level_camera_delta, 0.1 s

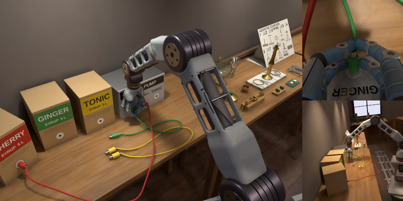R -84 748 947, -3 100 4, -84 0 -54, 0, tips 18 -1 145, 18 10 147, -18 16 146, -18 -14 145. Base. Camera 1682, 0 58 81, 100 0 0

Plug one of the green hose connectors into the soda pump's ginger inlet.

R496498505501500500500t500531476i500454462m500453466r500544467
